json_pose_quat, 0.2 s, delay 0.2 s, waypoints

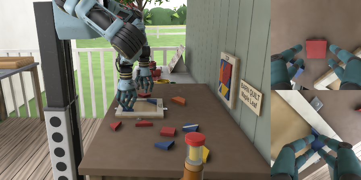R 235 -54 47, 0 0 -100, -70 -72 0, 6, tips 19 -10 130, 19 12 130, -19 12 130, -19 -12 130. L 308 217 48, 0 0 -100, 64 -76 0, 58, tips 19 37 131, 19 -37 131, -19 -37 131, -19 37 131. Base. Camera 365 -1114 446, -8 95 -29, 100 7 -3
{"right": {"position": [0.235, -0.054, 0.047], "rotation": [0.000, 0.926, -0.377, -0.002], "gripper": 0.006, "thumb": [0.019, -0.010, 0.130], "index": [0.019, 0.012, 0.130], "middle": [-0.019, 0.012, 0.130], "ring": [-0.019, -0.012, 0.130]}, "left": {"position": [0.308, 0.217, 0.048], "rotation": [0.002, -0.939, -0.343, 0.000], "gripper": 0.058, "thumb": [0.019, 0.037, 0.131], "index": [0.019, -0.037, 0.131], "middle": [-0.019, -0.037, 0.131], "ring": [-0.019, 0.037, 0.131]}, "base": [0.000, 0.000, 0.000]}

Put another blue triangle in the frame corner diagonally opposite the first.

{"right": {"position": [0.233, -0.056, 0.040], "rotation": [0.000, 0.925, -0.379, -0.002], "gripper": 0.000, "thumb": [0.019, -0.001, 0.127], "index": [0.019, -0.001, 0.124], "middle": [-0.019, -0.002, 0.124], "ring": [-0.019, 0.000, 0.125]}, "left": {"position": [0.308, 0.217, 0.035], "rotation": [0.001, -0.939, -0.343, 0.000]}, "base": [0.000, 0.000, 0.001]}
